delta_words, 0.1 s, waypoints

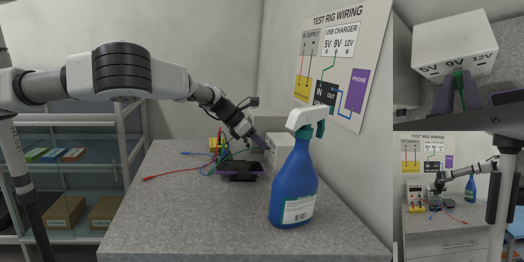R 219 296 694, 74 68 -1, -1 0 -100, 15. Base. Camera 373, 0 34 94, 100 0 0

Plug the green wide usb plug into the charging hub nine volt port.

R right 10 down 2 tipaway 0 close 14 B500500500
